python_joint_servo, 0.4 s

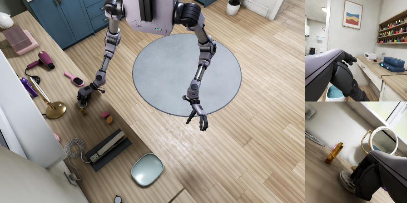R joints -15 18 81 91 29 -64, 420 -465 24, 56 -35 -75, 64 -39 66, 0, tips 21 44 80, 21 50 125, 5 44 74, -11 40 66, -27 37 60. L joints -26 21 107 114 32 -43, 420 387 128, 82 -7 -57, -37 -82 -43, 96, tips 15 12 123, 26 -105 124, 5 -106 125, -16 -106 122, -40 -102 103. Torso joints 566. Base. Camera 1028 376 1335, -49 -21 -84, -31 95 -6
right.servo_j([-0.254, 0.310, 1.417, 1.592, 0.512, -1.118])
right.gripper.move(0.000)
right.move_thumb(0.021, 0.044, 0.080)
right.move_index(0.021, 0.050, 0.125)
right.move_middle(0.005, 0.044, 0.074)
right.move_ring(-0.011, 0.040, 0.066)
right.move_little(-0.027, 0.037, 0.060)
left.servo_j([-0.449, 0.373, 1.860, 1.990, 0.561, -0.746])
left.gripper.move(0.096)
left.move_thumb(0.015, 0.012, 0.123)
left.move_index(0.026, -0.105, 0.124)
left.move_middle(0.005, -0.106, 0.125)
left.move_ring(-0.016, -0.106, 0.122)
left.move_little(-0.040, -0.102, 0.103)
torso.move(0.566)
base.move(0.000, 0.000, 0.000)

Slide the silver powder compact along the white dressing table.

right.servo_j([-0.389, 0.257, 1.534, 1.531, 0.553, -1.102])
right.move_thumb(0.021, 0.044, 0.081)
right.move_index(0.021, 0.045, 0.124)
right.move_middle(0.005, 0.044, 0.075)
left.servo_j([-0.451, 0.375, 1.861, 1.992, 0.563, -0.746])
